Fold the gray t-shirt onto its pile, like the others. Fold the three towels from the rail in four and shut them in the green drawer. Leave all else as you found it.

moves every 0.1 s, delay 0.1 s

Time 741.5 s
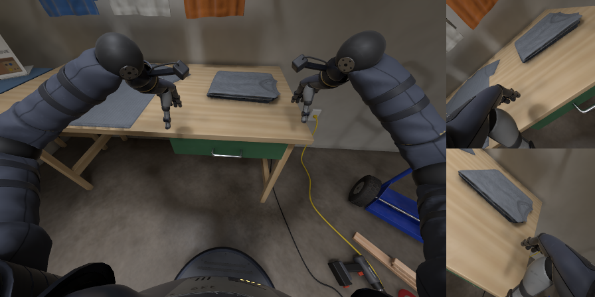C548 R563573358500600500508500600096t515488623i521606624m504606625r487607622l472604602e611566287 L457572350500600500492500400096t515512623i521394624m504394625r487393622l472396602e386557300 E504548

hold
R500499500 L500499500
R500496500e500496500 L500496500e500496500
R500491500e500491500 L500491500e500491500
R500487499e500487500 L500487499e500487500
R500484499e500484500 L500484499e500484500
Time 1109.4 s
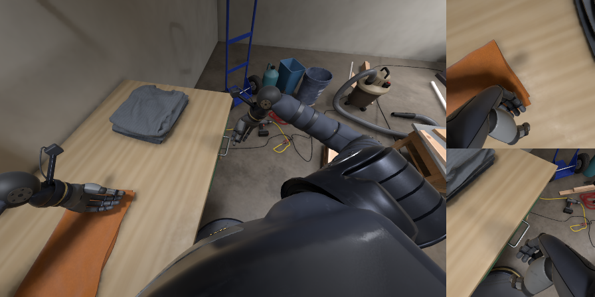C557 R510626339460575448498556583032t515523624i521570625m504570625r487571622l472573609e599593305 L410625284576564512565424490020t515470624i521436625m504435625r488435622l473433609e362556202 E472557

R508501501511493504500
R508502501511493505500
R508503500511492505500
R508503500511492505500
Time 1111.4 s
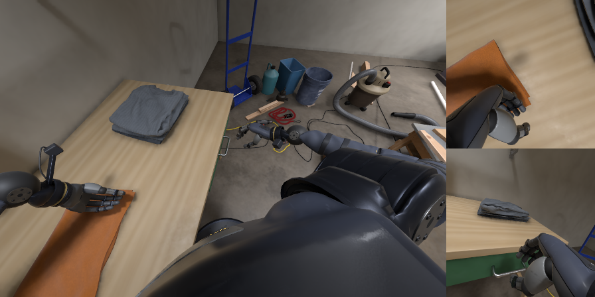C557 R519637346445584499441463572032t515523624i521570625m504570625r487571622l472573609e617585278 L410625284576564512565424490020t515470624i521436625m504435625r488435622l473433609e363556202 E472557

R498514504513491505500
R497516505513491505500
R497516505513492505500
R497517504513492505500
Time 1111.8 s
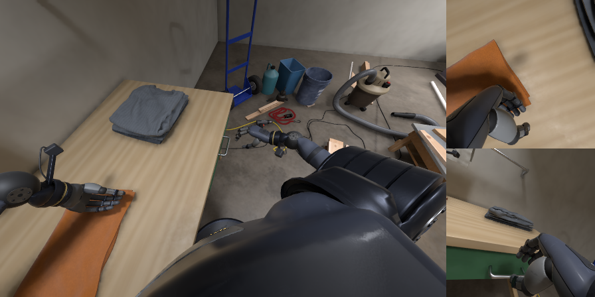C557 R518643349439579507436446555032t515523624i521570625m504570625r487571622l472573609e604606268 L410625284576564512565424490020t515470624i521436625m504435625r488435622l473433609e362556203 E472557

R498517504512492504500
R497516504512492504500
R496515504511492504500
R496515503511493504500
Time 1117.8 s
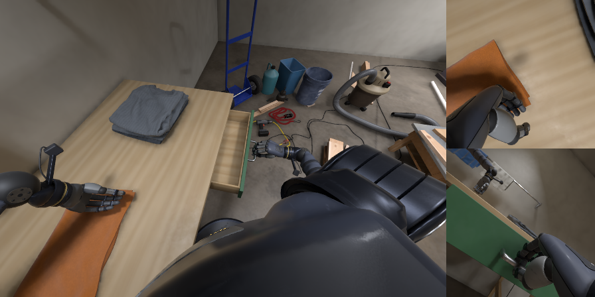C557 R540667346425564517437423514005t515537624i522557625m505557625r488558622l472553609e587620269 L410625284576564512565424490020t515470624i521436625m504435625r488435622l473433609e363556202 E472557

R519499496
R518499496
R517499496
R517499496
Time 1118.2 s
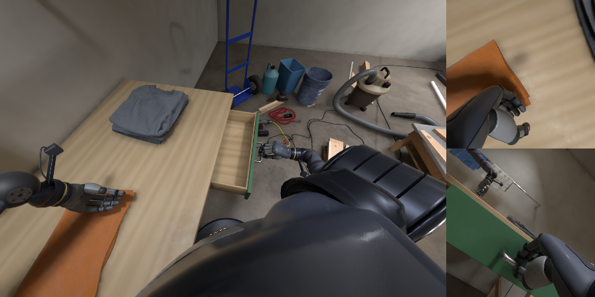C557 R548667344425564517437423514005t515537624i522557625m505557625r488558622l472553609e590618269 L410625284576564512565424490020t515470624i521436625m504435625r488435622l473433609e363556202 E472557

R516499496
R515499496
R514499497
R513499497
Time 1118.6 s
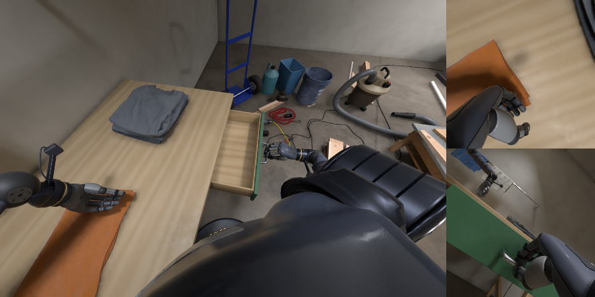C557 R555667343425564517437423514005t515537624i522556625m505557625r488558622l472553609e592617269 L410625284576564512565424490020t515470624i521436625m504435625r488435622l473433609e362556202 E472557

R512499497
R510499497
R506499498
hold
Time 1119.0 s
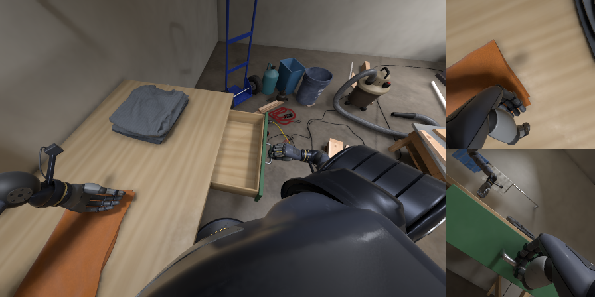C557 R559667342425564517437423514005t515537624i522556625m505557625r488558622l472553609e593615270 L410625284576564512565424490020t515470624i521436625m504435625r488435622l473433609e362556202 E472557

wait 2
R502499499
R504499498
R506499498
R507499498
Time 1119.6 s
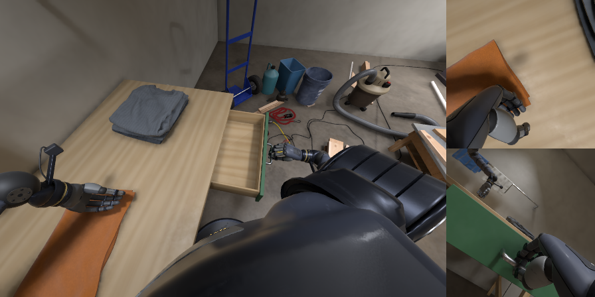C557 R560667342425564517437423514005t515537624i522556625m505557625r488558622l472553609e593615270 L410625284576564512565424490020t515470624i521436625m504435625r488435622l473433609e363556202 E472557

R506499498
R506499498
R506499498
R506499498
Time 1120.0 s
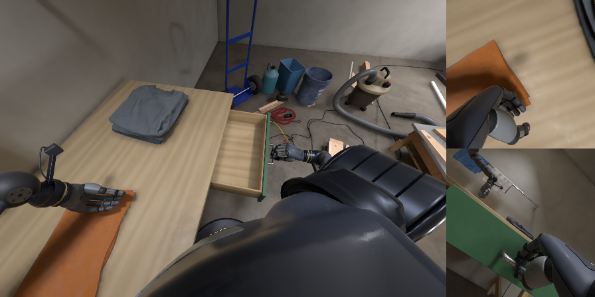C557 R562667341425564517437423514005t515537624i522556625m505557625r488558622l472553609e594615271 L410625284576564512565424490020t515470624i521436625m504435625r488435622l473433609e362556202 E472557

R506499498
R507499498
R507499498
R506499498
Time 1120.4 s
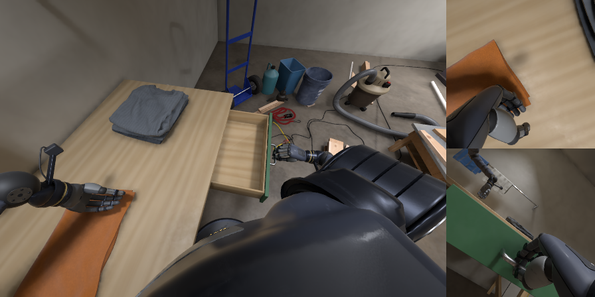C557 R565667341425564517438423514005t515537624i522556625m505557625r488558622l472553609e594614271 L410625284576564512565424490020t515470624i521436625m504435625r488435622l473433609e362556202 E472557

R506499498
R506499498
R506499498
R507499498
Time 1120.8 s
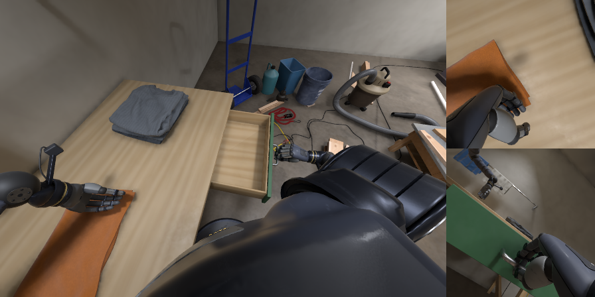C557 R567667340425564517437423514005t515537624i522556625m505557625r488558622l472553609e595614272 L410625284576564512565424490020t515470624i521436625m504435625r488435622l473433609e362556202 E472557

R507499498
R506499498
R506499498
R506499498
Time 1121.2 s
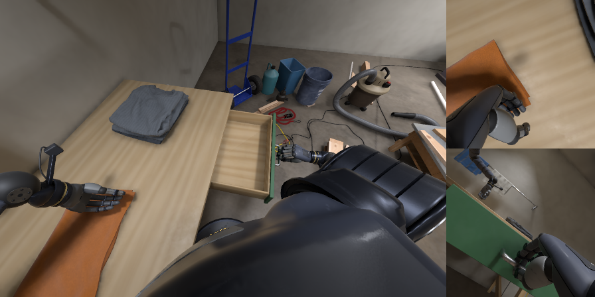C557 R570667340425564517437423514005t515537624i522556625m505557625r488558622l472553609e596613272 L410625284576564512565424490020t515470624i521436625m504435625r488435622l473433609e362556202 E472557

R506499498
R506499498
R506499498
R506499498
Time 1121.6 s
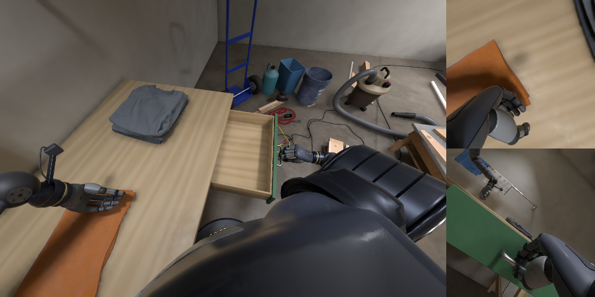C557 R572667339425564517437423514005t515537624i522556625m505557625r488558622l472553609e596612273 L410625284576564512565424490020t515470624i521436625m504435625r488435622l473433609e362556202 E472557

R506499497
R507499497
R507499497
R506499498
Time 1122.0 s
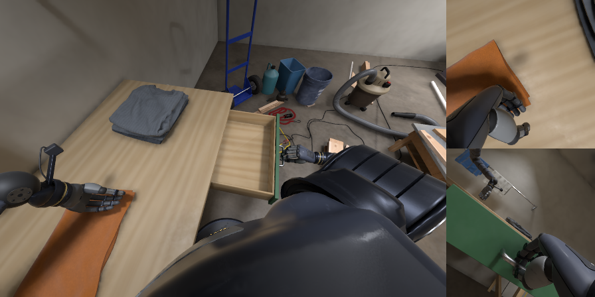C557 R575667338425564517437423514005t515537624i522556625m505557625r488558622l472553609e597612274 L410625284576564512565424490020t515470624i521436625m504435625r488435622l473433609e362556202 E472557

R506499498
R506499497
R506499497
R506498497
